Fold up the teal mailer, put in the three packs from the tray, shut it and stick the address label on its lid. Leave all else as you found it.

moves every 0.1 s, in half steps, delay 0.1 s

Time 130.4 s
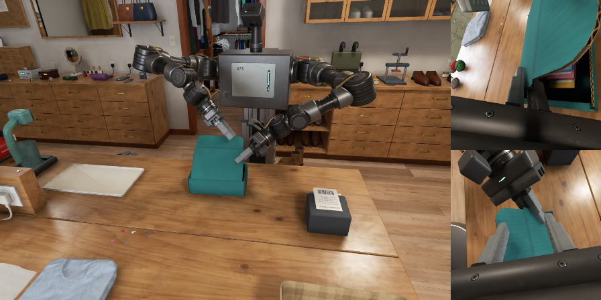C528 R502613490562570465484468407054e411548552 L504631476422549460512573567007e616569496

R498556492486500502500 L498496502496500504500
R496550482484500504500 L500498504494500504500
R494542476484500504500 L500500508492500504500
R494536474 L500504512488502504500
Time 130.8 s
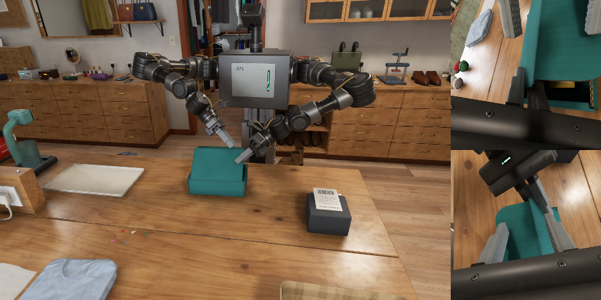C528 R502623489561568460486459410054e410555551 L504631475422547458511576564007e617572496

R494532474 L500508514486502504500
R496528480 L500514514
R498526486 L500516516496502502503
R498524496 L500520518
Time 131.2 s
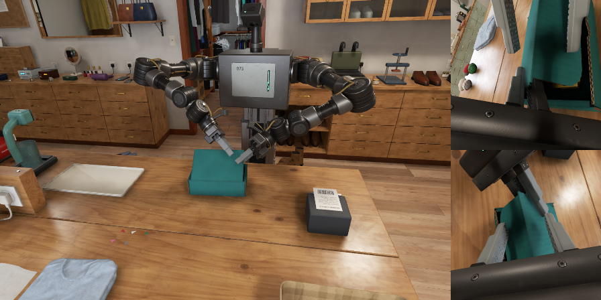C528 R501629486561567458486457411055e411560549 L504633477422542454509581558006e618577497

R498524500 L500524518502502500506
R500524504 L502526514
R500522506 L502524512
hold
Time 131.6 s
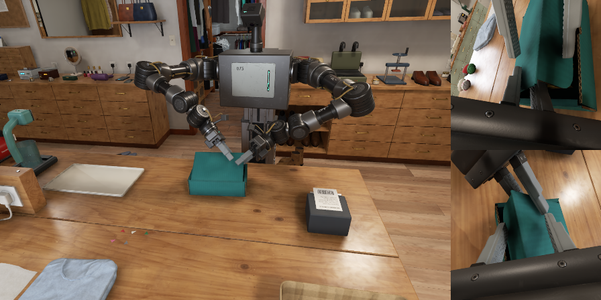C528 R501634487561567458486457411055e411563549 L505636479421541454509581558014e618581497

R498504498
hold
hold
L500508504
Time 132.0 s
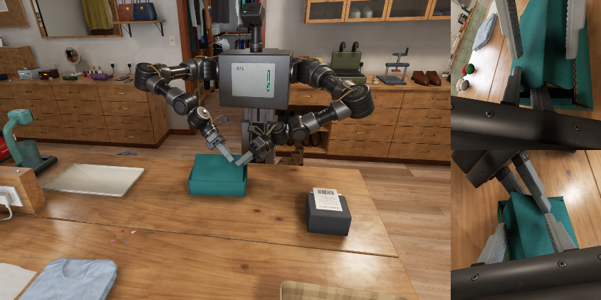C528 R502635488561567458486457411055e411564549 L505637479421541454509581557014e618581497

R496500500502498500503 L500506500502498498513
R496502512506492498500e496490504 L502500494502492498500
R496502516508490498500e496490504 L502494490502488498500
R498502512506492500500
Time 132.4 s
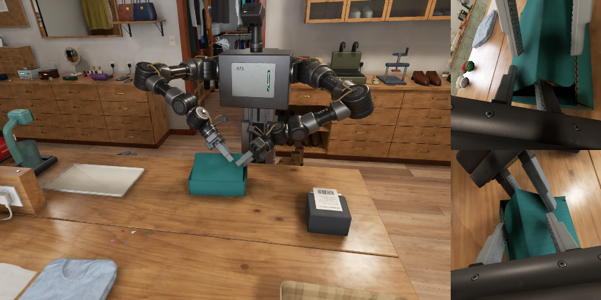C528 R501635489563568462489460409058e410563549 L505637478423542451507581558028e617581497

R498504506 L512494500
L538494505
R500504502 L564490503e562490517
L582488501e580486525
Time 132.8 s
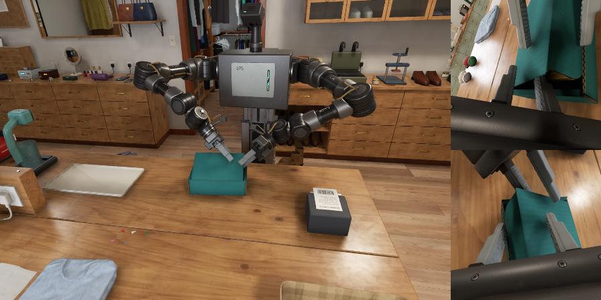C528 R501635490564568464491460409058e410563549 L511635479424542450506581559027e623580498

R500508502506500500504 L580486495512492508503e576486527
R500516506516500498500 L564482489530476521500
R500524506524500498500 L552482485545462531500
R500526504526500498500 L546482485549458535500
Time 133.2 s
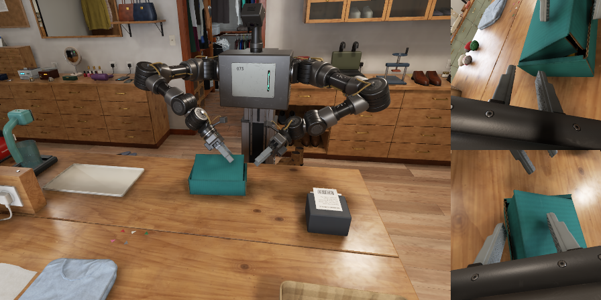C528 R501637491564570470490468406062e412563549 L525632477426542447488569572030e637577503

R500526504522500498500 L548482483551458535500
R500524504514500498500 L548480485551458535500
R500520504508500500500e502508496 L548480485549458535500e528462514
R498518502e506506496 L548482487551458533500e526460512
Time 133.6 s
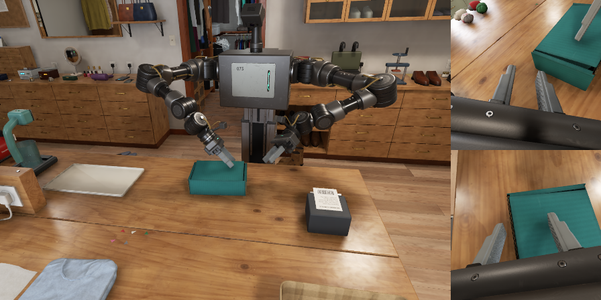C528 R501642491565572477490479403062e414565547 L535628474432545442452533581030e644572507

R500512500 L544484487547462531500e522462514
L534488489538468525500e516470512
L524492492526478516500e508480506
R500502500
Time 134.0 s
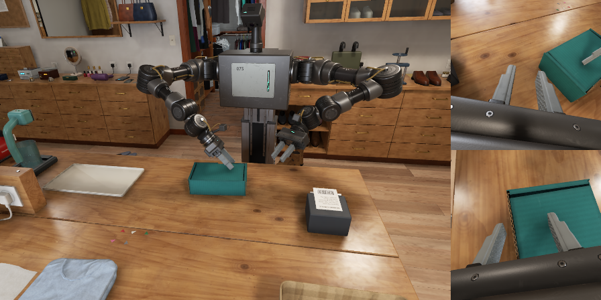C528 R501643491565573478490479403062e414566546 L543626471437550440431502573030e647566510

L502498498504496502500
hold
L500500500500500500500
hold
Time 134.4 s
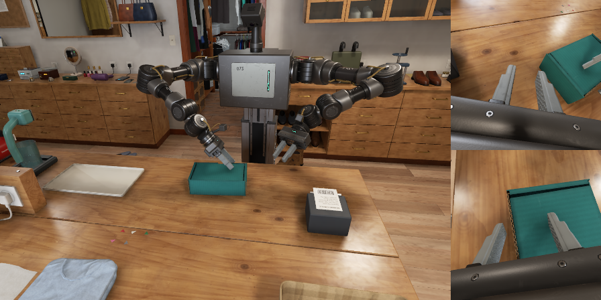C528 R501643491565573478490479403062e414566546 L543625471438550440430500572030e648566510

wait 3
L498502500
hold
L498502498
hold
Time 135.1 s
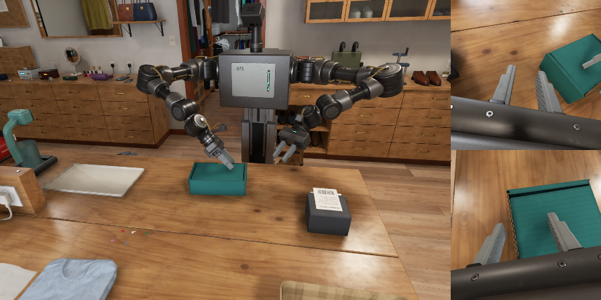C528 R501643491565573478490479403062e414566546 L543626471438550440430500572030e647566510

hold
hold
R484470502 L520500488510480522500
R466442503502500502460 L540500477521458546500
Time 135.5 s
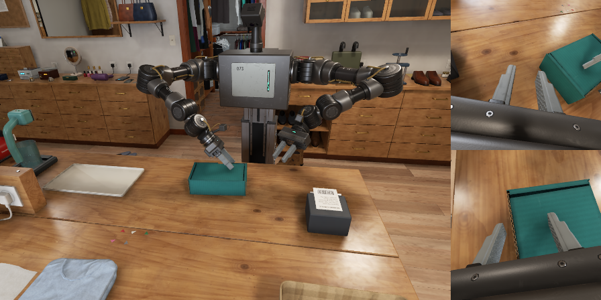C528 R500642492565573478490479403062e413565547 L544626470438548438428495569030e649568510

R446432495506500510460 L554502471527446558500
R436450489514502522460 L556498471525446558500
R422468477517502530460 L557502469525446558500e526540524
R417480469519502532469 L557504469525446558500
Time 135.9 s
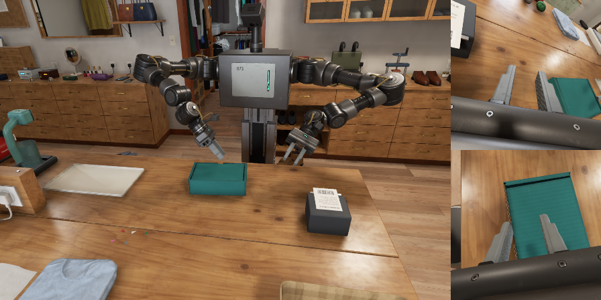C528 R487631490555582483491485401026e413552549 L555626464446538425419453534030e656578516

R413484465521502534500 L557506469527444558500
R419488469519502532500 L556504471527446556500
R430488475518502528500 L556504471525446558500
R448490483512502522500 L556504473525446556500e504500504
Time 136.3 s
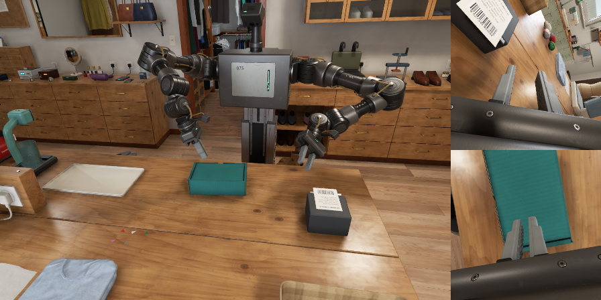C528 R471628484537593494492497400010e424542545 L566627458463535414440420493030e658583519

R472494490508500514500 L554506475525448556500e502486498
R490498496 L552504475523450554500e504482500
L546508481521456546500e504490502
L536506485517464536500e498494498
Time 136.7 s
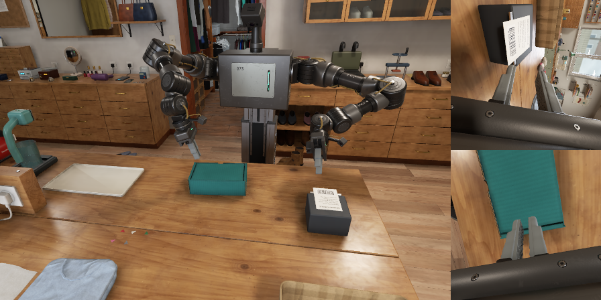C528 R467627482531595498492500400010e428541544 L577628453480539410480409465030e659581519

R500500500 L522504492512478522500
hold
hold
hold
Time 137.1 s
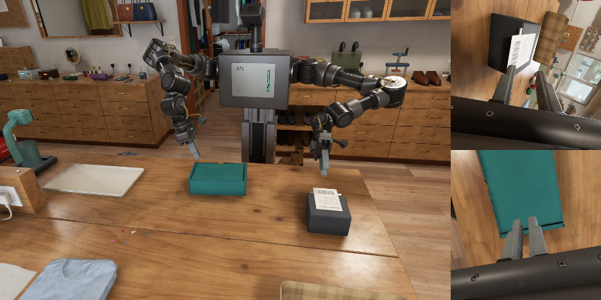C528 R467628482531595498492500400010e428541544 L580629452485542411493409459030e659580519

hold
L488508500496504502500
L492512496490502504500
L500514494486500502500e500560510
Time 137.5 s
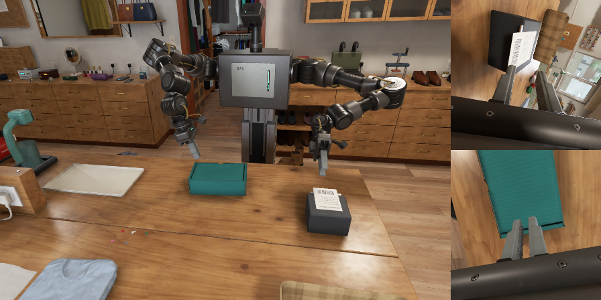C528 R467628482531595498492500400010e428541544 L578630452483541410493409460030e659581519

L506512492484500502500e492562506
L504516492482500502500e480572502
L504522488474500504500e468584499
L504530486468498505500e460596501
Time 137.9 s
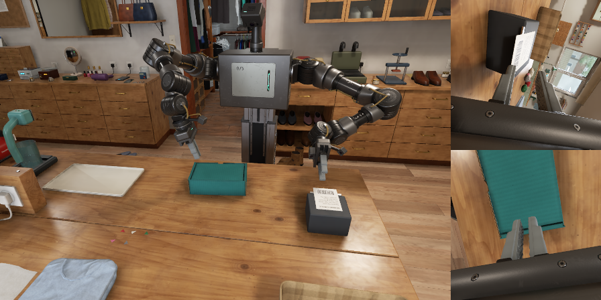C528 R468627482531595498492500400010e428540544 L578633450482528406495404472030e656597520

L504532482464498505500e458592505
L502528480466498505500e462580509
L498522474472498504500e470562509
L497516468480500502500
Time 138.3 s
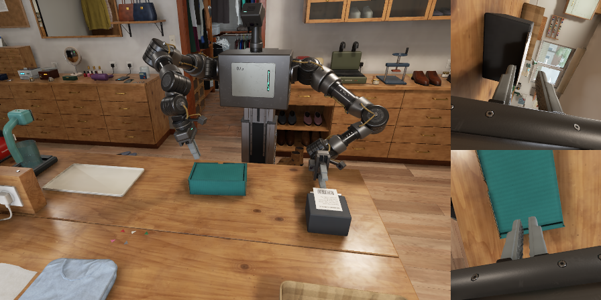C528 R468628482531595498492500400010e428540544 L579639446482506402499400494030e648612521

L495508466488500502500
L498502500500500500500
hold
hold
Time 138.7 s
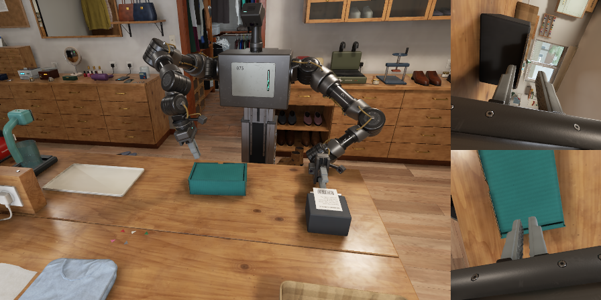C528 R468627483531595498492500400010e428540543 L579639445482503402499400497030e648614522

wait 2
L500500496
L500494496
L500486496
L498480500
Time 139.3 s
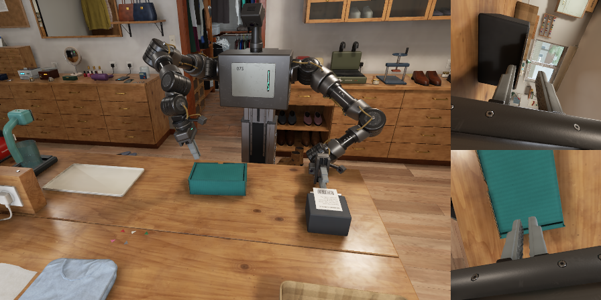C528 R467628482531595498492500400010e428541544 L578638444482504402499400496030e648613521

R502498502 L502486504
hold
hold
hold
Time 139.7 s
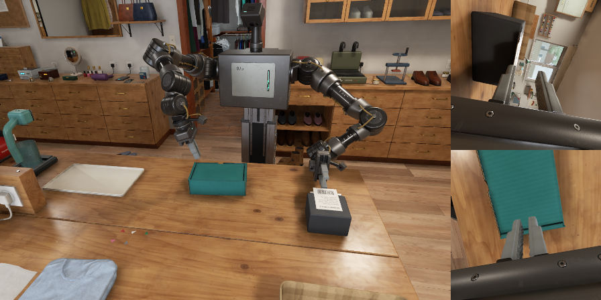C528 R468628482531595498492500400010e428541543 L579636445482504402499400496030e649612521

L500506506512500498500
L500512514522500496500
R500498502 L500516508524500496500
L500522496520500496500
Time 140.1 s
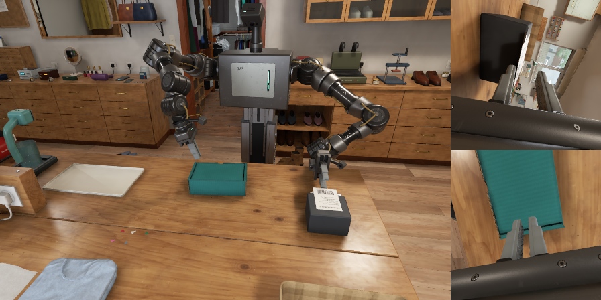C528 R468628482531595498492500400010e428541543 L579638446482515403497401485030e651609521

L498516480512500498500
L496510472
L494504474
L496500480
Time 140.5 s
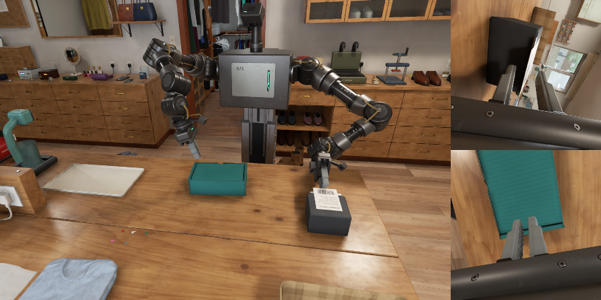C528 R468628482531595498492500400010e428541543 L578641441483521404497402480030e651606520

L498498490
hold
hold
L500500500500500500470
hold
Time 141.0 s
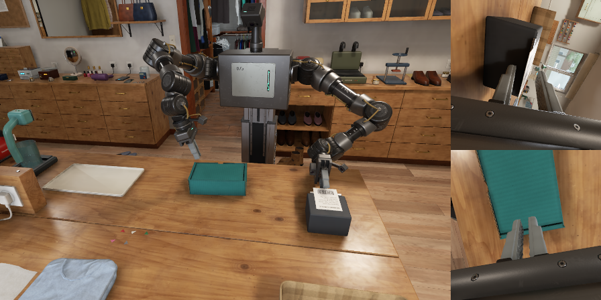C528 R468628482531595498492500400010e428541543 L578641440483521404497402480030e651606520

hold
hold
hold
hold
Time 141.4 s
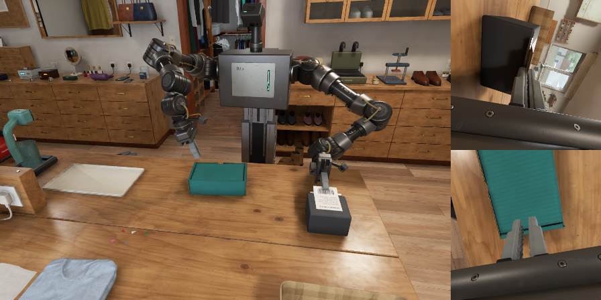C528 R468627482531595498492500400010e428540543 L578640440482520404497402481000e651606520

hold
hold
hold
L500496508
L502482514500500500500
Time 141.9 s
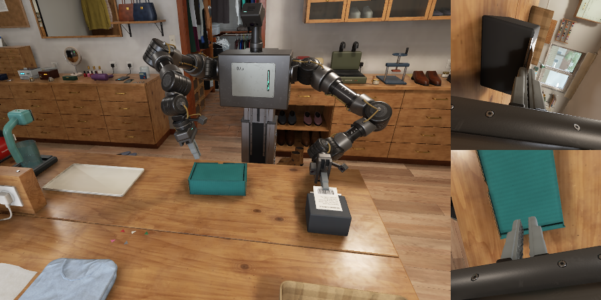C528 R468627482531595498492500400010e428541543 L578640440483519403497402481000e651606520

L504462528494500500500e508494504
L505446538488500502500e508498506
L503446546486502502500e508504508
L495456550490508502500
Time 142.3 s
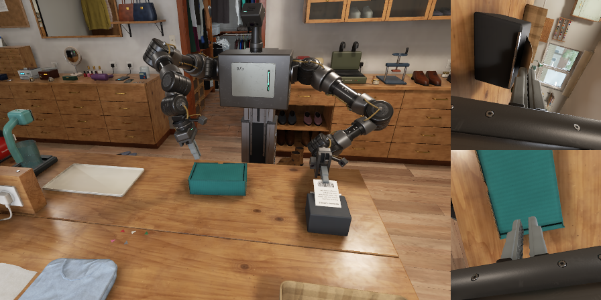C528 R468627482531595498492500400010e428540543 L579632446482515403497401486000e653605521

L469472545494518502500
L443484537496530500500
L423494531498538500500
L418498527500540500500
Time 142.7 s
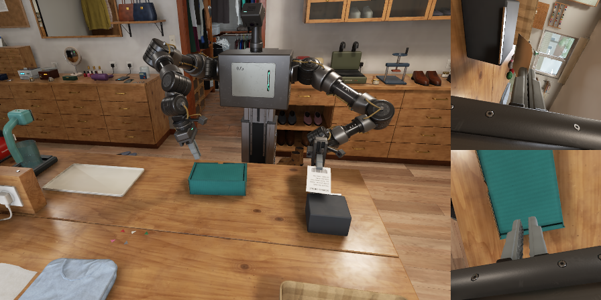C528 R468628482531595498492500400010e428541543 L571626454467511406496401490000e655603522

L416504525502540498500e498472486
L418504523502540498500e494470482
L420504523502540500500e490472480
L422504523502540500500e486476480
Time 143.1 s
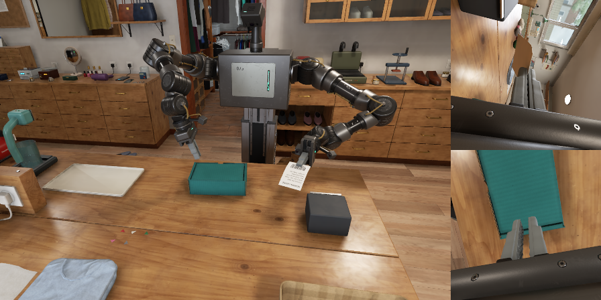C528 R468628482531595498492500400010e428541543 L555627459444511418493401491000e654598519

L422504525500542498500e482478478
L422502525500540498500
L424504525502540498500
L422502525502540498500
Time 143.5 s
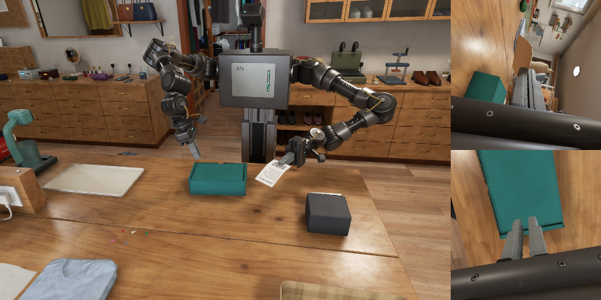C528 R468628482531595498492500400010e428541543 L539627464423512437490401493000e650595514

L424502525502540498500
L424502527500540500500e457484467
L426502527500540500500
L428502527500538498500
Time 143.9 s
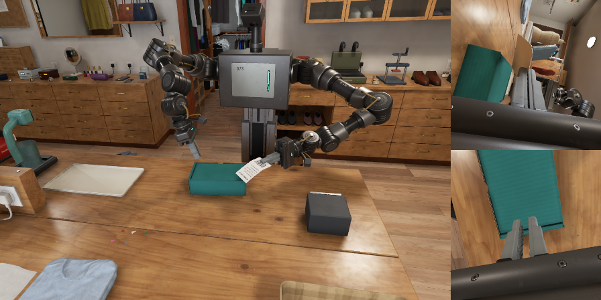C528 R468627482531595498492500400010e428540543 L523628470409513461488401496000e641592508

L428502527502538498500
L428502527502538500500
L428502529500540500500
L432502527500538498500
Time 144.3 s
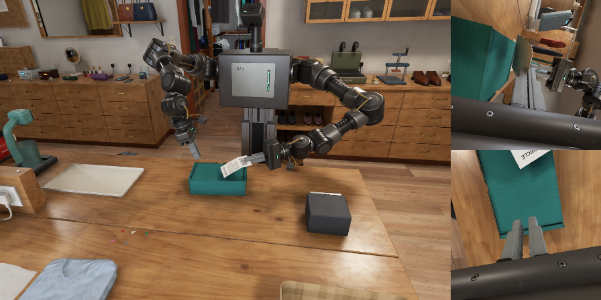C528 R468628482531595498492500400010e428540543 L509629475402513486487401498000e629592502

L442500521500532498500e434490475
L456500517500524500500
L476500510500514500500
L492500504
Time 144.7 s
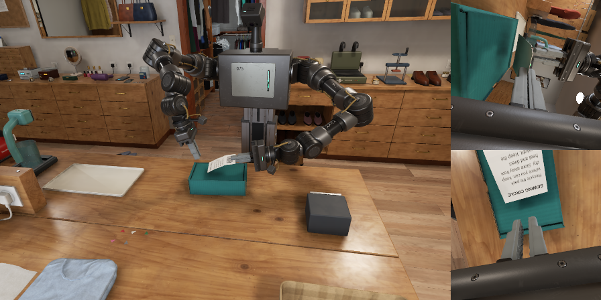C528 R468628482531595498492500400010e428540543 L497629479401514507486401501000e619591499

L502500500
hold
hold
R518508498 L498520500
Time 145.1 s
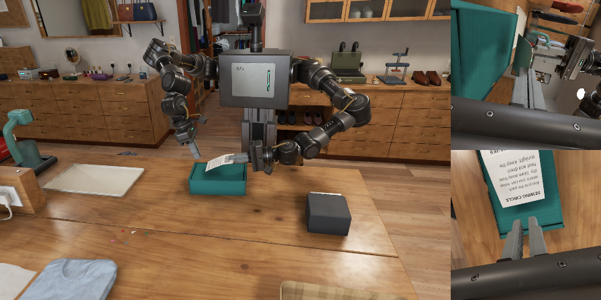C528 R468628482531595498492500400010e428540543 L497629480401514508486401501000e619591499

R536518499 L496540500
R548532497500498500500 L496552500
R548540497 L498548500
R532550497 L498530502
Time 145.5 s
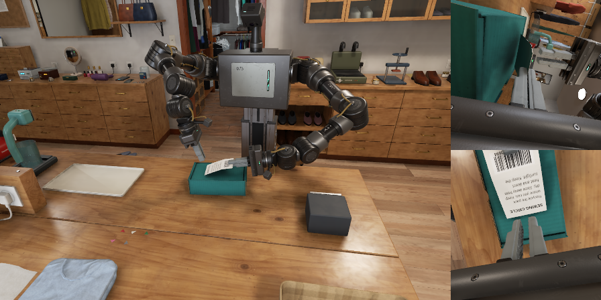C528 R475632481531595498493500400010e432544540 L497636479401514508486401501000e616597500

R512554500
R500548502
R500534502
R500518500 L500500500
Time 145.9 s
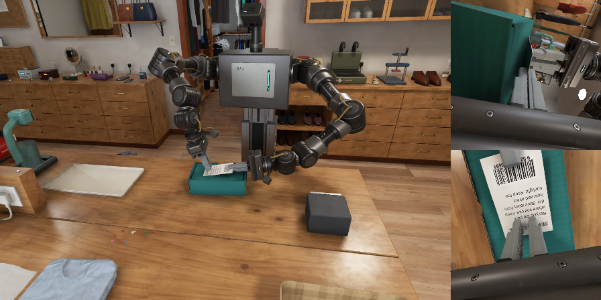C528 R478642481531595498493500400010e433550538 L496639480401514508486401501000e616598500

hold
hold
L502500500502500496510
L506496498500500490500
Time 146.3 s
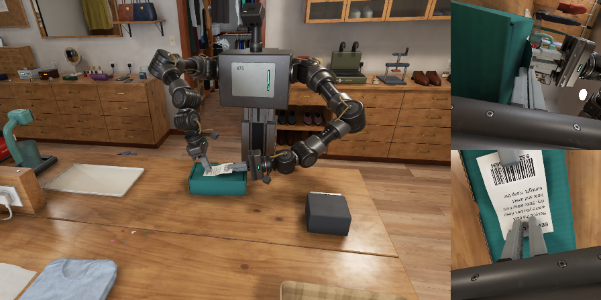C528 R478642481531595497493500400010e433550538 L496639480401514508486401502000e616597500

L522492496500500480500
L542490495499500470500
L556496495499500464500e530414493
L556504495497500462500
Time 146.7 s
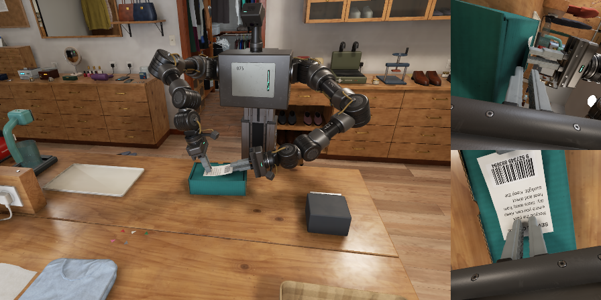C528 R478642481531595497493500400010e433550538 L502637479405529507471404502010e621585498

R500508500 L536518495499500470500
R502506500 L514526496498500480500
R514506500 L500522498500502488500
R530506499 L498512498
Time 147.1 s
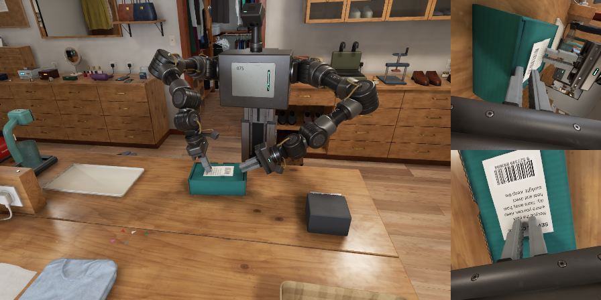C528 R478642481531595497492500400010e434550538 L508640479411546506455411504009e621577498

R544506497
R552506495
R558506495
R556506495
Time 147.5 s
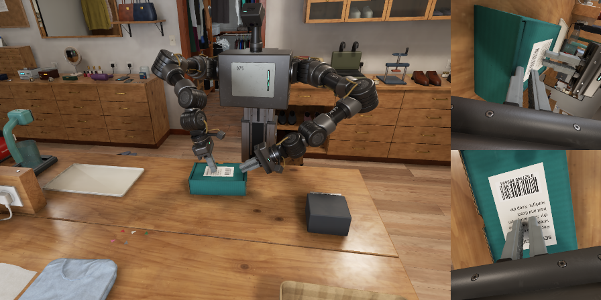C528 R486642481530595497492500400010e439551536 L509640479412547507453412504009e621577498

R554506495
R552506495
R552506495
R546504495
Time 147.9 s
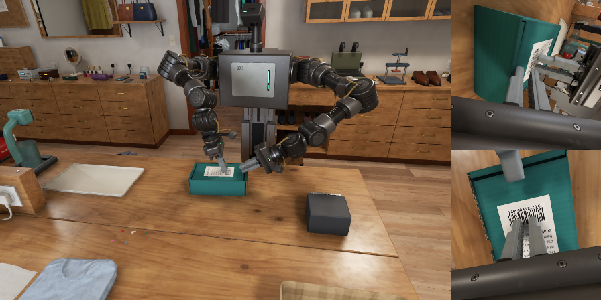C528 R496642480530595497492500400010e446552533 L509640479412547507453412504009e621577498

R530494497500500498500
R514484496
R498482496
hold
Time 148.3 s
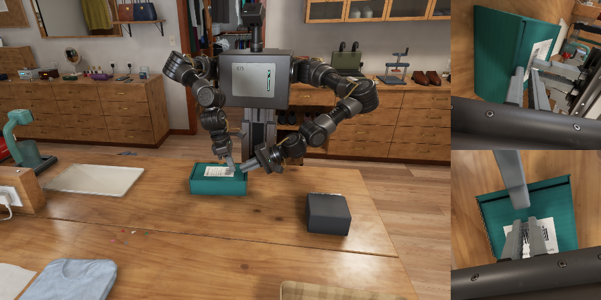C528 R502640480531595498493500400010e448551533 L509640479412547507453412504009e621577498

hold
hold
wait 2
R496502496
hold
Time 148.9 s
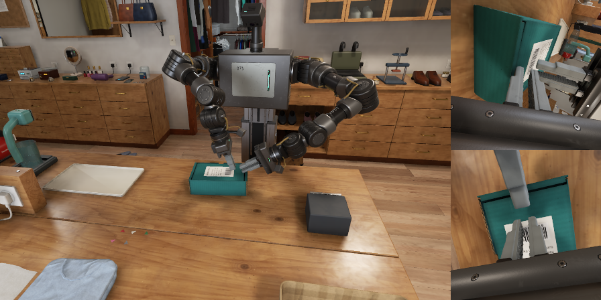C528 R501639480531595498492500400010e448550533 L509640479412547507453412504009e621577498

hold
hold
R492478498 L496486500
R482454500500500500530 L500464500500500500511
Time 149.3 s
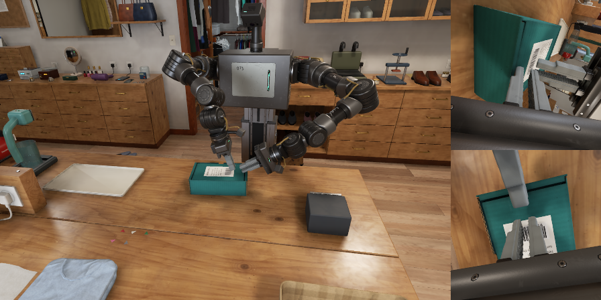C528 R501638479531595498492500400010e448550533 L509640479412547507453412504010e621576498

R454442507 L514448498
R428446521 L534450499500500500526
R410450524 L544454499
R406454522 L546460499e542468517
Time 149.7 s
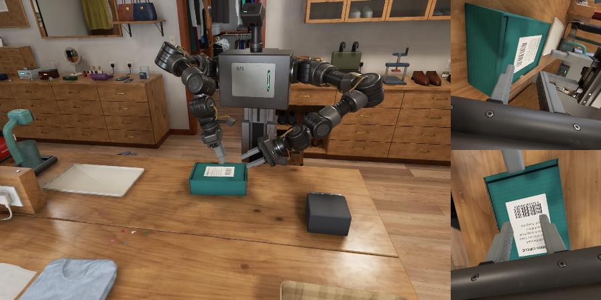C528 R488627482531595497492499400040e438541539 L514630478412547507453412504040e628570500

R402460522 L550462497e548468521
R402464522 L556464495e548472523
R400466524 L560466497e548474525
R402466524 L558468497e550476527
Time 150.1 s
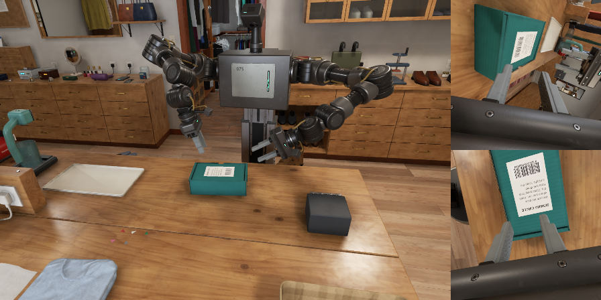C528 R468619487531595497492500400040e425535548 L525622477412547507453412504040e637564504

R418472523 L548474499
R438478515 L534480497
R466490507 L518490498
L508498498
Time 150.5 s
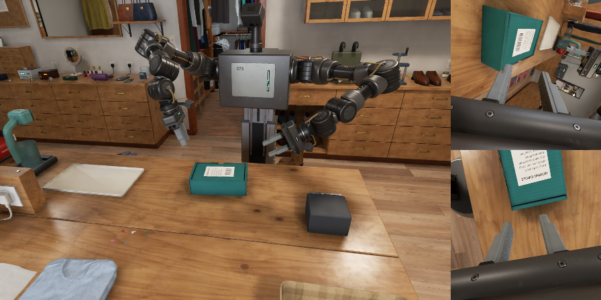C528 R454615490531595497492500400040e418532554 L533618477412547507453412504040e644562508

hold
hold
hold
hold
hold
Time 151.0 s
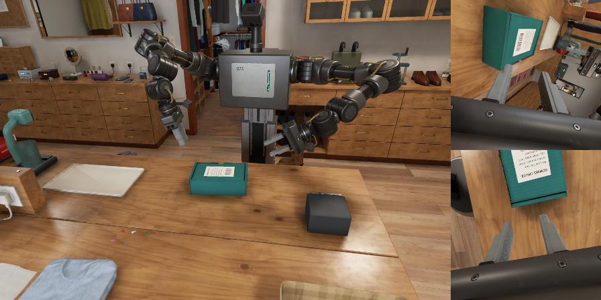C528 R454615490531595498492500400040e418532554 L533618477412547507453412504040e644562508

R502498502
hold
hold
hold
hold
